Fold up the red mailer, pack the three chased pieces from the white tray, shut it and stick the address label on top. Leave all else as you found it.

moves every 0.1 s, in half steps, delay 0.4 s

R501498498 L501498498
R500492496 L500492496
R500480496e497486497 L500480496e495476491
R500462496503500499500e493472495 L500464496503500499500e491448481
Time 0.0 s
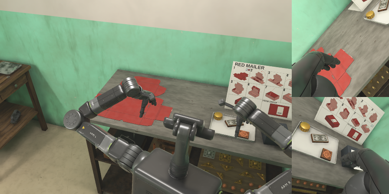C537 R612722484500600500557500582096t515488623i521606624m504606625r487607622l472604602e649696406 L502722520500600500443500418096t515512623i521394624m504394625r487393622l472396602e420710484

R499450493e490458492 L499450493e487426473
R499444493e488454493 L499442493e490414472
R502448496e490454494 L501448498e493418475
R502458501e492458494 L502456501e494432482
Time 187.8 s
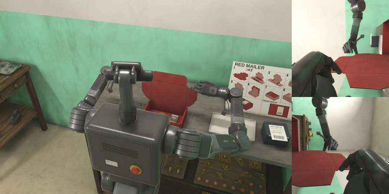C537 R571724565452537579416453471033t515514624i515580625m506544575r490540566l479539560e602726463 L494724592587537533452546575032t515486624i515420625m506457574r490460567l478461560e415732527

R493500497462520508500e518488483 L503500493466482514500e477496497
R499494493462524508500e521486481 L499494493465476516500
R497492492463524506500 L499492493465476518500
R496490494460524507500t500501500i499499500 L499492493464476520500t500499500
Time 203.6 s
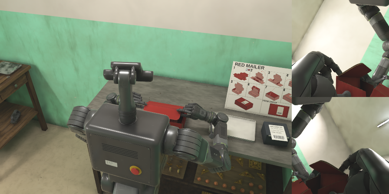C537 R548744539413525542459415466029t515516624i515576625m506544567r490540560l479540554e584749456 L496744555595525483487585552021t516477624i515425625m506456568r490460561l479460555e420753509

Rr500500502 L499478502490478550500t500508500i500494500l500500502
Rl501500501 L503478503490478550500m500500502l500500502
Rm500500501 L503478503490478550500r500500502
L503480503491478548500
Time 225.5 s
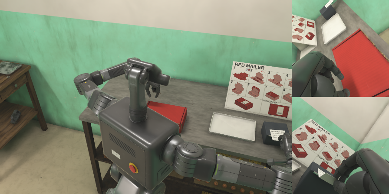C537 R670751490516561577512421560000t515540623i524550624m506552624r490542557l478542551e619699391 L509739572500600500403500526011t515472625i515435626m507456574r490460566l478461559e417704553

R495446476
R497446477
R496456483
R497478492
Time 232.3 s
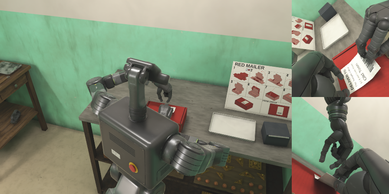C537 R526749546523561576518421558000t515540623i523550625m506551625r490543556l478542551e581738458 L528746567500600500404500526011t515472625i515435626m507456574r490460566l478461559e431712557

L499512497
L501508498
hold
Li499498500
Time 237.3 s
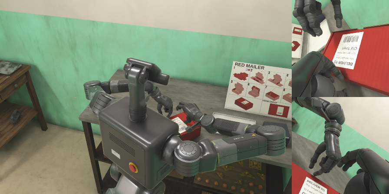C537 R548738526472578555456438565068t515506624i524589625m506589626r490540566l479540559e619688427 L526755545500600500404500527009t515471624i515438625m507456574r490460566l478461559e427715554

R502504475516474483500
R502502475517474481500 Li499491501
R500502474517472481500
R498502473516472483500
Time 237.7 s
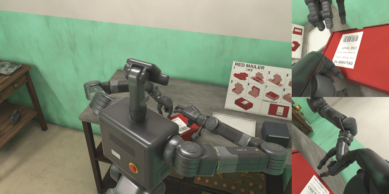C537 R547739520471576559436439547088t515495624i524598625m506599625r490540566l479540559e619703418 L526755545500600500404500527010t515471624i515436625m507456574r490460566l478461559e427715554

R500504474514474482500e497508492
R501504477514474482500e500500496
R501502477514472482500 Li499492502
R500504474515472480500
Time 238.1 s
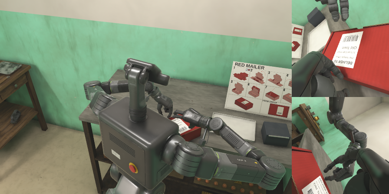C537 R548740515470573562420446525088t515495624i524598625m506599625r490540566l479540559e617715412 L526755545500600500404500527011t515471624i515435625m507456574r490460566l478461559e427715554

R500502474517474481500 Li499494501
R500502474516474483500 Li499494501
R499504476514472482500 L501504498i499495501
R501504477515474480500
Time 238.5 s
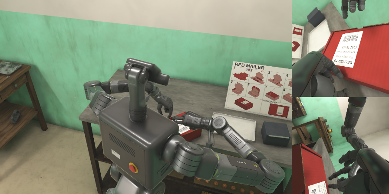C537 R547741510467570563410456502088t515495624i524598625m506599625r490540566l479540559e616716411 L526755545500600500404500527012t515471624i515433625m507456574r490460566l478461559e427715554

R501502477515474480500
R502502475515474480500 Li499496501
R499504476517472481500e505488504
R501510477516472483500
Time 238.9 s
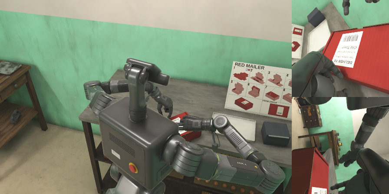C537 R547742504464567565407470479088t515495624i524598625m506599625r490540566l479540559e616717410 L526755545500600500404500527012t515471624i515433626m507456574r490460566l478461559e427715554

R500528478513476484500 Li499496500
R500550485510482487500
R497570497505490493500
R494580508e487532510 Li499497500
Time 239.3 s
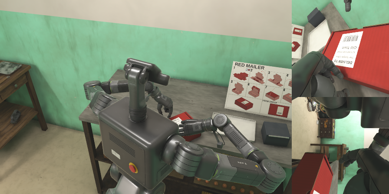C537 R546743499461565565410488458088t515495624i524598625m506599625r490540566l479540559e617715411 L526755545501600500404501527011t515471624i515434626m507456574r490460566l478461559e427715554

R491584516
R491570516
R494536508
Li499498501
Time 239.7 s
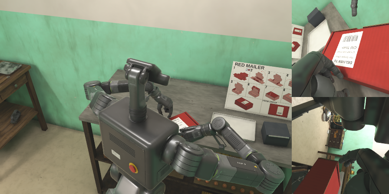C537 R546753496458564565416500445088t515495624i524598625m506599625r490540566l479540559e615718411 L526755545500600500404501527012t515471624i515433626m507456574r490460566l478461559e427715554

hold
hold
Li500498500
hold
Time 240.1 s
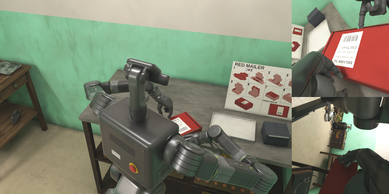C537 R544767499458564564416500445088t515495624i524598625m506599625r490540566l479540559e612725414 L526755545500600500404501527012t515471624i515433625m507456574r490460566l478461559e427715554

R502498501
Li500499501
hold
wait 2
R498500504 Li499499500
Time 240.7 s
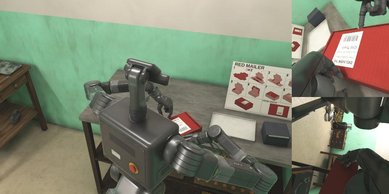C537 R545767499458564564416500445088t515495624i524598625m506599625r490540566l479540559e612725414 L526755545500600500404501527011t515471624i515434625m507456574r490460566l478461559e427715554

R499500508 L498502499
R499498508 L498492499
R496498509501502498500 L500480500
R484500513501510498500 L508464506i500501499
R472498516500518500500 L516458513
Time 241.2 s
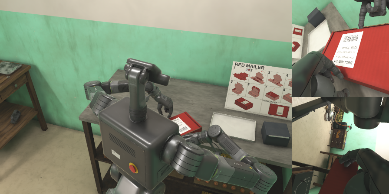C537 R544767500458564564416500445088t515495624i524598625m506599625r490540566l479540559e612725414 L526755545501600500404501527011t515471624i515434626m507456574r490460566l478461559e427715554

R468498519500522500500 L526472526500502500500
R467498523500522500500e498498516 L535486536
R469498524500522500500m500499500e498498521 L540494540
R470498525502522501500e497500523 L540496538
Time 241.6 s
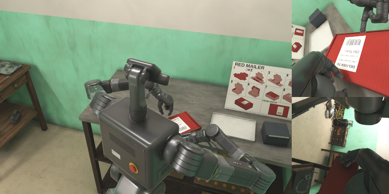C537 R543767502461564566415501448088t515495624i524598625m506599625r490540566l479540559e612725416 L527751546500600500404500527011t515471624i515434626m507456574r490460566l478461559e428714555

R471498527502522501500 L539498538502502501500
R473498528500522500500 L539496538
R473498528500524500500 L539496538
R473498528502524501500m499500500 L535496536
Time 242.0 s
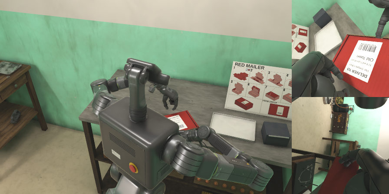C537 R536767508473565572406501465088t515495624i524598625m507599625r490540566l479540559e611726420 L535747554500600499404500528011t515471624i515435625m507456574r490460566l478461559e436715558

R475498529502522501500 L521496522
R477498529500522500500
R479498530500522500500
R480496533500522500500
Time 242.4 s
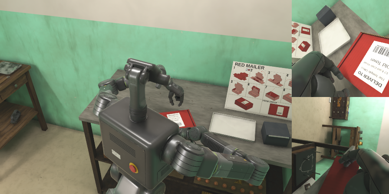C537 R530767515486564575402501481088t515495624i524598625m507598625r490540566l479540559e610726426 L544747563499600500404500529011t515471624i515435625m507456574r490460566l478461559e447716559

R482498534500524500500
R484498534502524501500
R486498535502524501500
R488498534500524500500
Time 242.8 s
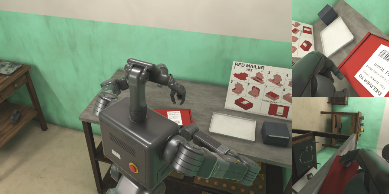C537 R526767522498564577400501497088t515495624i524598625m506599625r490540566l479540559e604733431 L545747565499600500404500529011t515471624i515435625m507456574r490460566l478461559e450716560

R490498535500522500500
R491496533500520500500
R494498519501514498500m500499500
R498498506
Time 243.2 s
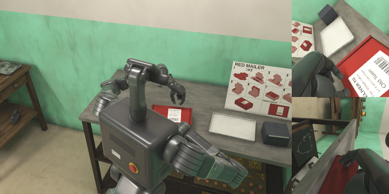C537 R523767530511564576401500515088t515495624i524598625m506599625r490540566l479540559e594743435 L545747565500600500404500529011t515471624i515435625m507456574r490460566l478461559e450716560

L502498496
hold
hold
hold
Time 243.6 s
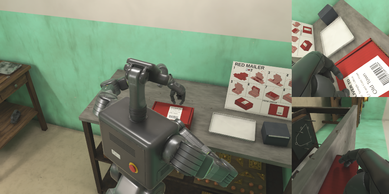C537 R521767536521564574404500527088t515495624i524598625m506598625r490540566l479540559e586748439 L545747565500600500404500529011t515471624i515435625m507456574r490460566l478461559e450716560

R499498497 L501498498
R498498495
L502496496
hold
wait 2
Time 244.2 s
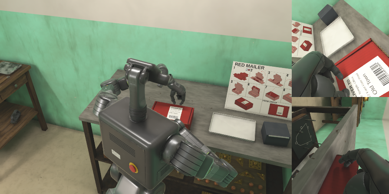C537 R521767536521564574404501527088t515495624i524598625m507598625r490540566l479540559e585748439 L545747565500600500404500529011t515471624i515435625m507456574r490460566l478461559e450716560

R498498499502498501500 L492520494500498500500
R497498501502496501500 L485538489500496500500
R498498504500496500500 L489534491
R498498504 L497520497
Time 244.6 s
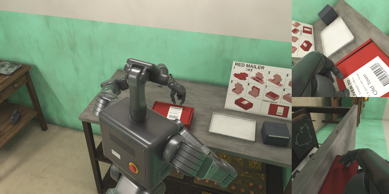C537 R521767536521564574404501527088t515495624i524598625m506598625r490540566l479540559e585749439 L546747564500600500404500529011t515471624i515435625m507456574r490460566l478461559e450716560

L501514498
Rm500501500 L500512496
L496506483
L492504473
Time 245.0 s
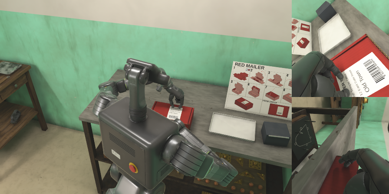C537 R521767537519564574403500525088t515495624i524598625m506598625r490540566l479540559e586748440 L543753563500600500404500527011t515471624i515435625m507456574r490460566l478461559e447719558

L490504466500500500500i500500501
L488504465
L488504465t502501500
L489504463
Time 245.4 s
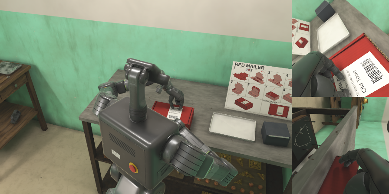C537 R521767537519564574403500524088t515495624i524598625m507598625r490540566l479540559e586748440 L543755562500600500404500527011t514471624i515435625m507456574r490460566l478461559e446720558

L489504463t500501500i500499500e486496498
L490504466t499500500
L490502466
L489502463
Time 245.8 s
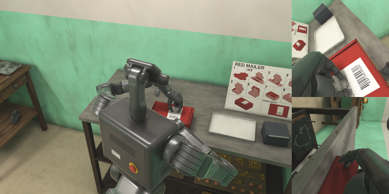C537 R521767537519564574403500525088t515495624i524598625m507598625r490540566l479540559e586748440 L541755555501600500404501527011t515472624i515435626m507456574r490460566l478461559e443720557

L488502465
L490500468
L494500478
hold
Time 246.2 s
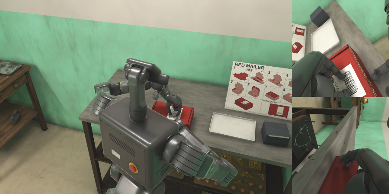C537 R521767537519564574403500525088t515495624i524598625m507599625r490540566l479540559e586748440 L539755548500600500404500527011t515472624i515435625m507456574r490460566l478461559e440720557

Li500499500
hold
hold
L501502498
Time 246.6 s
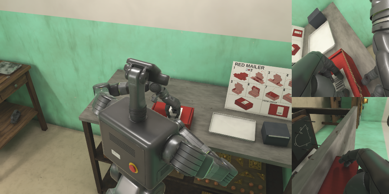C537 R521767537519564574403500525088t515495624i524598625m507599625r490540566l479540559e586748440 L537755543500600500404500527011t515472624i515435625m507456574r490460566l478461559e438720556

L501504498500498500500
L501504498
R501498498 Lt501500500
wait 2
R498496484 L501478498t501506500i500492500
R492494471500498500500 L497450503t501513500i500485500
R491492464 L478430521500498500500t500516500i500483500
R496488464 L454430539501494498500t500514500i500487500
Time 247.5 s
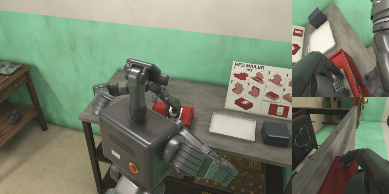C537 R521767537519564574403500525088t515495624i524598625m507599625r490540566l479540559e586748440 L537756543500600500403500526011t515472624i515435625m507456574r490460566l478461559e438720556

R518470462492500503500 L434442555500490496500i500494500
R546450463484502507500 L427458563498486495500
R565444468481504509500 L427468563499482493500t500501500
R575444477481508514500 L427470563500482494500
